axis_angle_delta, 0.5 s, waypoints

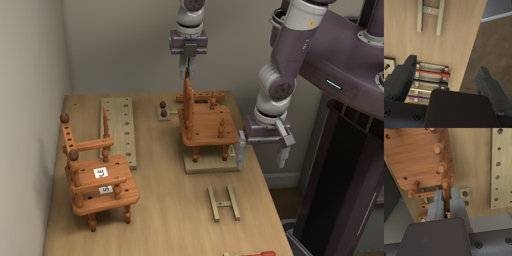R 360 -257 261, 0 0 -100, 91 -41 0, 11. L 361 83 204, 0 0 -100, -91 42 -1, 90. Base. Camera 970 667 925, -45 -65 -61, -84 53 6

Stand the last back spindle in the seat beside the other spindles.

right position: 0.0 -0.1 -0.7; gripper: 0.0
left position: 0.0 0.0 0.0
base: 0.0 0.0 0.0
